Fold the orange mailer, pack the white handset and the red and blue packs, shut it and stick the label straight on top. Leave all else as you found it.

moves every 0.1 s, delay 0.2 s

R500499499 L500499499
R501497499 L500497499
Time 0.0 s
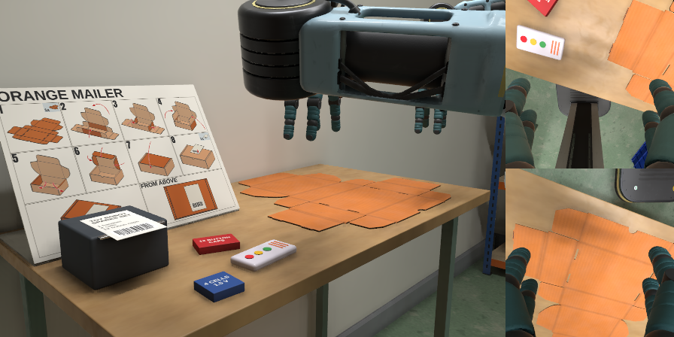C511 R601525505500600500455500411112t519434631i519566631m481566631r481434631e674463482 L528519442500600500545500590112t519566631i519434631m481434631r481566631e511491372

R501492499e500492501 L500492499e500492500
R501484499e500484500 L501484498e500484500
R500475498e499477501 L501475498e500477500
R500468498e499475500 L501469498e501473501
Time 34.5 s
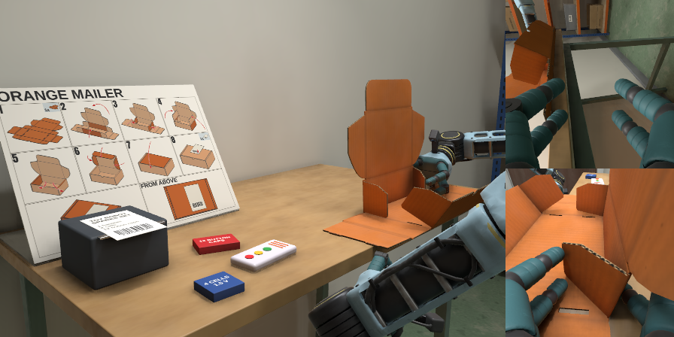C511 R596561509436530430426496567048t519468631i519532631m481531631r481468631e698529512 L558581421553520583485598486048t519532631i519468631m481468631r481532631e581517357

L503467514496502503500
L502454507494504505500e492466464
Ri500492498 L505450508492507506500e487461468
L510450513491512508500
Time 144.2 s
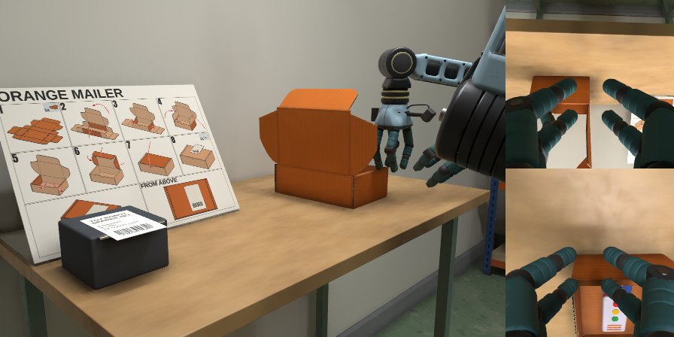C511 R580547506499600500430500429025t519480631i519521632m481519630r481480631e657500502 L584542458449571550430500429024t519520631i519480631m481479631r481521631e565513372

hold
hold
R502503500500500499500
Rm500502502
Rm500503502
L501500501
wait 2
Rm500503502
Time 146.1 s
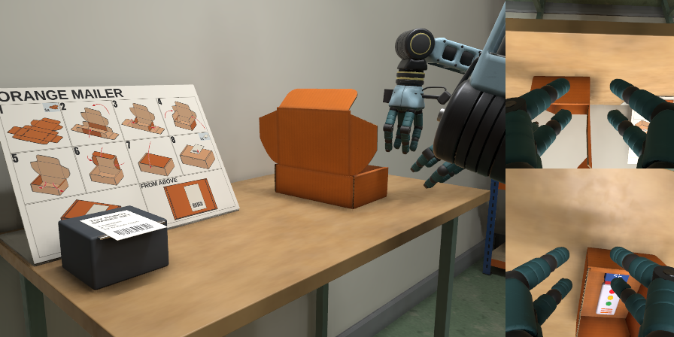C511 R588536510492600501444496417039t519473631i519528632m481530632r481473631e667498508 L585542459450571550430500429038t519527631i519473631m481472631r481527631e564513373

L499500499e463468543
L501500499499500499500e468464545
L501499498e472461546
Le477458546
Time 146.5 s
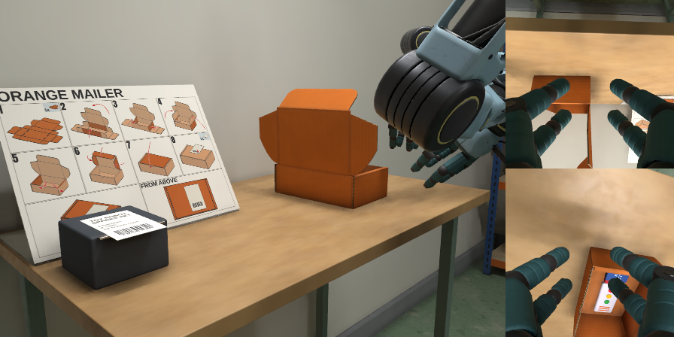C511 R589536511491600500447495415039t519473631i519528632m481528631r481473631e669498508 L584542459449570550430500429038t519527631i519473631m481472631r481528631e551504386

Le483456547
Le489453548
L500500499e496450549
R509496503500494502500 L498500505500495497500e500457540
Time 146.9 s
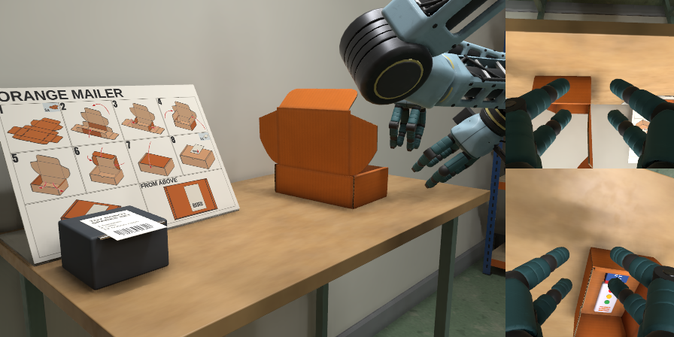C511 R589536511491600500447495415039t519473631i519528632m481528631r481473631e669498508 L585542459450570550430501429038t519527631i519473631m481472631r481528631e543491402

R525489512500483507500 L493498517501484491500e502472525
R540484521501472512500 L490497528503474485500e502489511
R549480526501465515500 L489495535504468481500e502501502
R552479527501462516500 L489495537505467480500e503507499
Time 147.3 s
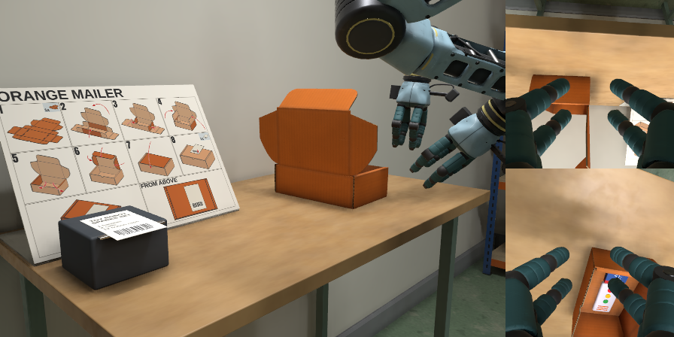C511 R590535511489599500450495413039t519473631i519528632m481528631r481473631e673497510 L584542460449571549432502427038t519527631i519473631m481472631r481528631e543477416

R552478527501462515500 L488495537505466480500e505509500
R551478527501462515500 L487495537505467480500
R550478527501462516500 L486495536505467480500
R551478527501462516500e550445495 L486496536506467480500
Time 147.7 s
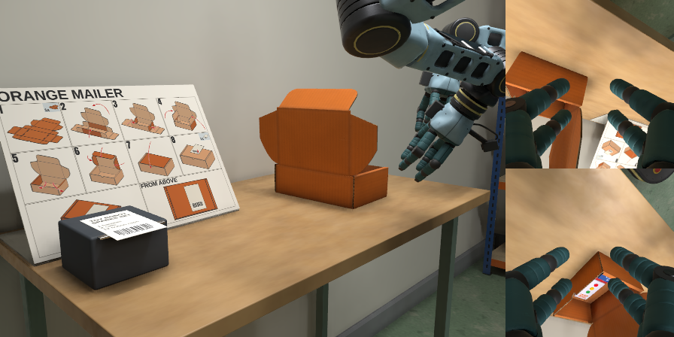C511 R608528521472596492495490401039t519473631i519528632m481527631r481473631e698487513 L580541473451581532470518406038t519527631i519473631m481472631r481528631e544478416

R551478527501463516500e540444494 L486496536506466481500
R542480523502468514500e526459494 L486496537506466481500
R526486515501480509500 L486496536506467481500
L486495536507467481500
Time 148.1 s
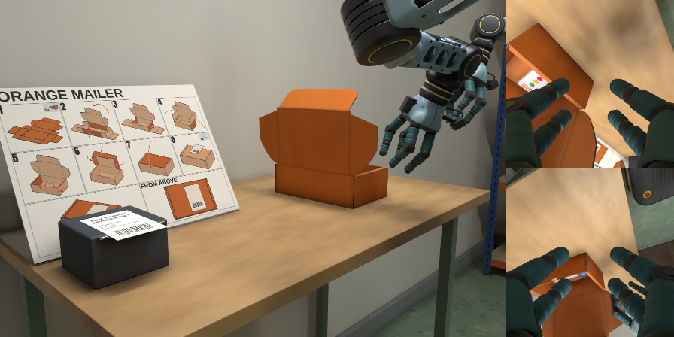C511 R626521530461589478540495409039t519473631i519528632m481527631r481473631e717468511 L576540486461590518515525404038t519527631i519473631m481472631r481528631e548481418

L486496536507467481500
L488496530506472484500
L492498518504482490500
hold
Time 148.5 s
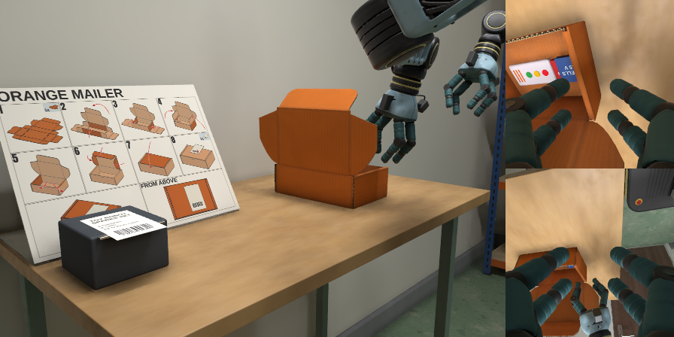C511 R632517534458586472556500417039t519473631i519528632m481527631r481473631e721463510 L571539499477597511556522420038t519527631i519473631m481472631r481528631e553482422

hold
hold
hold
hold
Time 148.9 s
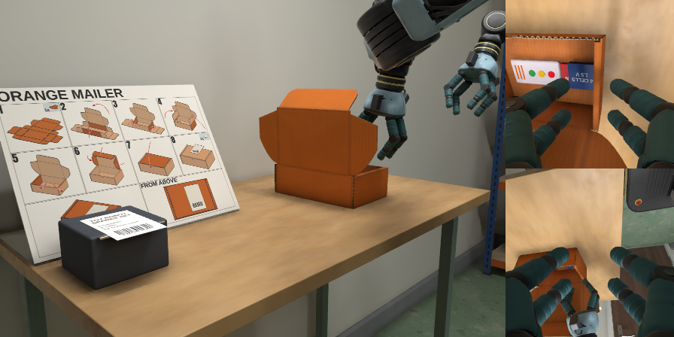C511 R632517534458586472556500417039t519473631i519528632m481527631r481473631e721463510 L570539504484598511570519431038t519527631i519473631m481472631r481528631e555482424

hold
L500499498
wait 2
L500499498
hold
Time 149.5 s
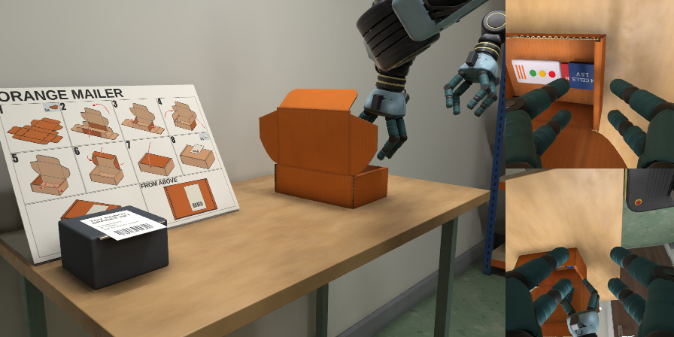C511 R632517534458586472556500417039t519473631i519528632m481527631r481473631e721463510 L570538504484598511570519431038t519527631i519473631m481472631r481528631e555482424

hold
L500510498
L500520499
L500528499
L499530499500499500500
L499531498
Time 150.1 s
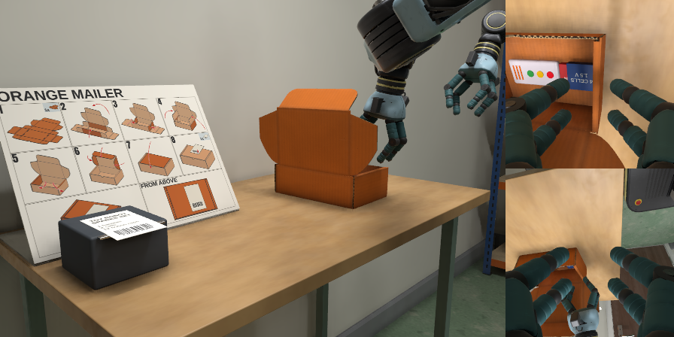C511 R632517534458587472556500417039t519473631i519528632m481527631r481473631e721463510 L570541503484598511570519431038t519527631i519473631m481472631r481528631e556483424

L500529498
L500520498
hold
hold
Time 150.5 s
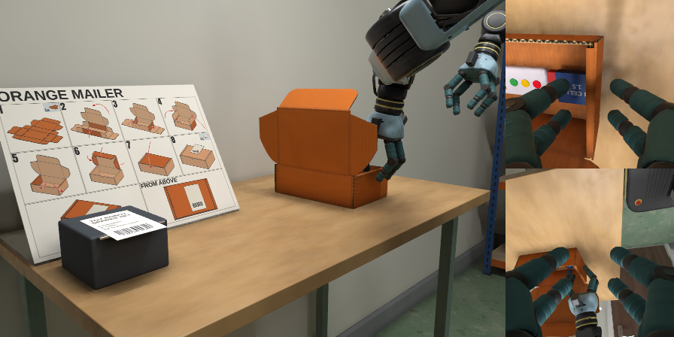C511 R632517534458587472556500417039t519473631i519528632m481527631r481473631e721463510 L569552503484598510571519432038t519527631i519473631m481472631r481528631e559487424

hold
hold
Lt500495500i500505500m500506500r500495500
hold
Lt500495500i500505500m500506500r500495500
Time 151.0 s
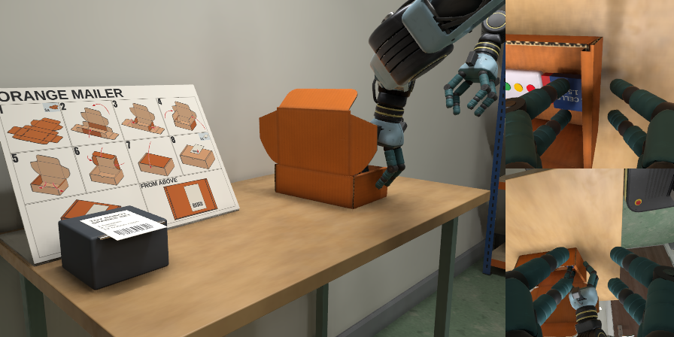C511 R632517534458587472556500417039t519473631i519528632m481527631r481473631e721463510 L569555503484598511571519432038t519527631i519473631m481472631r481528631e560488424

Lt500495500i500505500m500506500r500495500
Lt500495500i500505500m500506500r500495500
Lt500495500i500505500m500506500r500495500
Lt500495500i500505500m500506500r500495500
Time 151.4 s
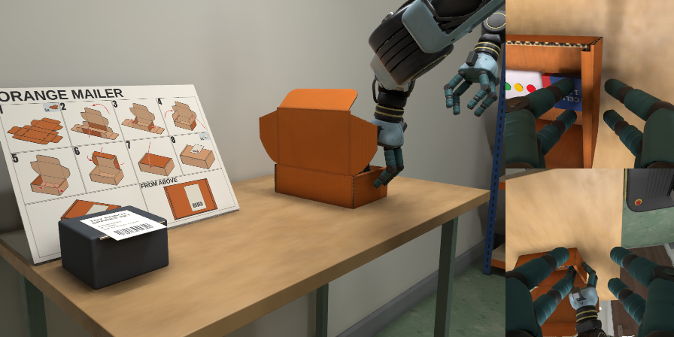C511 R632517534458587472556500417039t519473631i519528632m481527631r481473631e721463510 L569555503484598511571519432028t519522631i519478631m481478631r481523631e560488424

Lt500495500i500505500m500506500r500495500
Lt500495500i500505500m500506500r500495500
Lt500495500i500505500m500506500r500495500
Lt500501500i500505500m500506500r500495500
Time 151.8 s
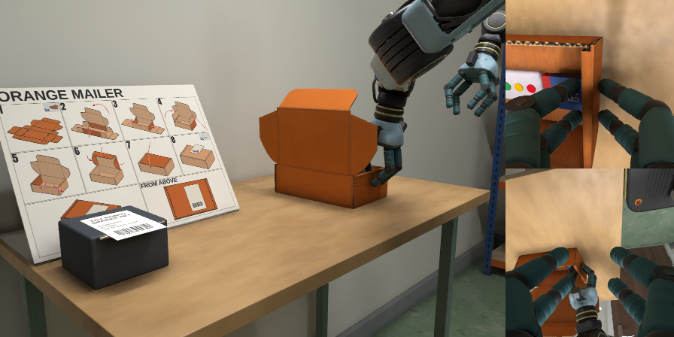C511 R632517534458587472556500417039t519473631i519528632m481527631r481473631e721463510 L569555503484598511571519432016t519515631i519483631m481485631r481517631e560488424

Lt500501500i500505500m500501500r500495500
L500500499i500503500m500501499r500499500
Lt500492497i500509496m500511495r500490496
Lt500486495i500517491m500520490r500481491
Lt500483492i500523486m500526485r500475486
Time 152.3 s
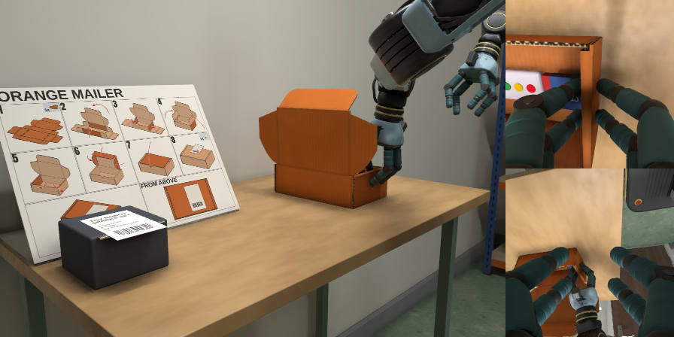C511 R632517534458587472556500417039t519473631i519528632m481527631r481473631e721463510 L569554503484598511571519432009t519514631i519489632m481489632r481513632e560488424

Li500522487
Lm500525486
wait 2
L500499494500504500500
L501499489500508500500
L501499484500512500500
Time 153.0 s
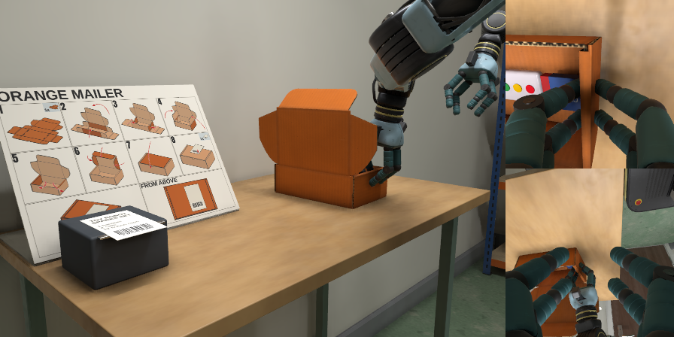C511 R632517534458586472556500417039t519473631i519528632m481527631r481473631e721463510 L569555503484598511570519432004t519511630i519491631m481491631r481511631e560488424

L501499481501514500500
L501499479501515500500
L501499478500517500500
L500499478500518500500
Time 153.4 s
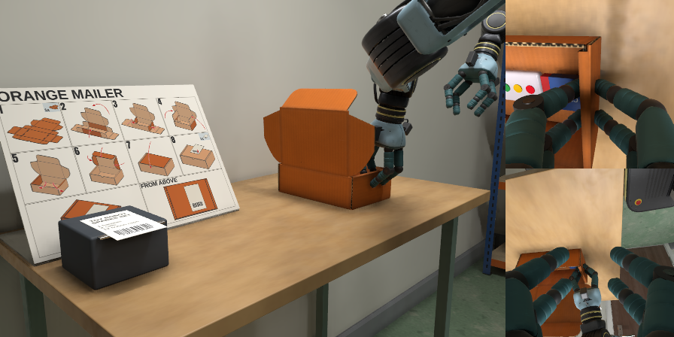C511 R632517534458586472556500417039t519473631i519528632m481527631r481473631e721463510 L570555499485598512562519424004t519510630i519490631m481491631r481511631e556489420

L499500478499520500500
L498500478500521500500
L498499478500522500500
L497499478500522500500
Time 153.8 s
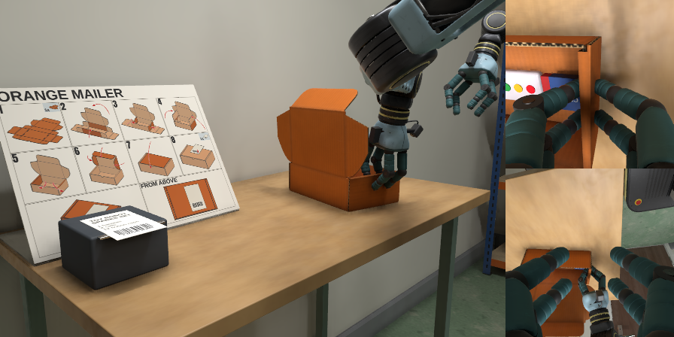C511 R632517534458586472556500417039t519473631i519528632m481527631r481473631e721463510 L570555492488598516545519413004t519510630i519490631m481491631r481511631e550490413

L497499479500522500500
L495499480500523500500
L495499482500524500500e485491484
L495500483499524500500
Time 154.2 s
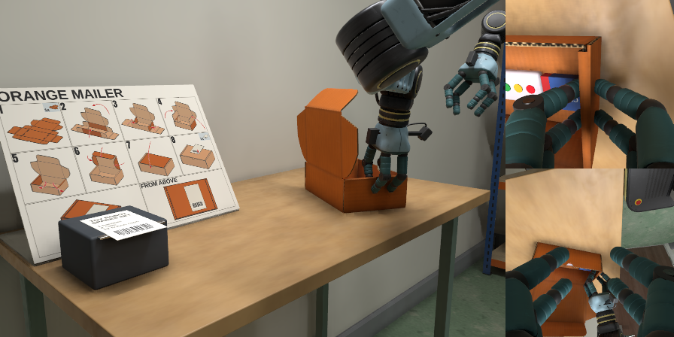C511 R632517534458586472556500417039t519473631i519528632m481527631r481473631e721463510 L569555486492598518523519405004t519510630i519490631m481491631r481511631e544489405

L495500484500524500500
L495499486500523500500
L495499487500523500500
L495499490500523500500
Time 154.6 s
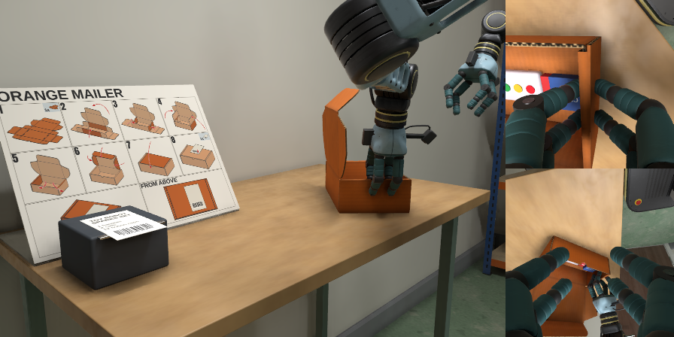C511 R632517534458586472556500417039t519473631i519528632m481527631r481473631e721463510 L567555480498598519492519402004t519510630i519490631m481491631r481511631e539487400

L495499491500522500500
L496499493500522500500
L496499494500521500500
L497499495500520500500
